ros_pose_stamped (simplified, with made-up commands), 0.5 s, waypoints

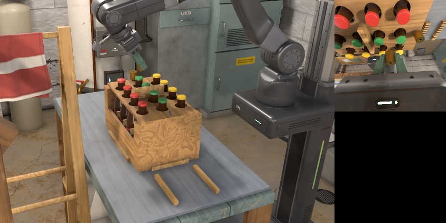R 560 -109 273, -53 0 -85, 1 -100 0, 24. Base. Camera 1050 1099 741, -39 -81 -44, -90 43 3
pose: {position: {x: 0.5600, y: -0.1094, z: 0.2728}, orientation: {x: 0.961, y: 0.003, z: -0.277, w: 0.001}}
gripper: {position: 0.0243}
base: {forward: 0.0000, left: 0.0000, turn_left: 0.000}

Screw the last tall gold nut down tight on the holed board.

pose: {position: {x: 0.5565, y: -0.0049, z: 0.2801}, orientation: {x: 0.917, y: 0.288, z: -0.263, w: 0.081}}
gripper: {position: 0.0001}
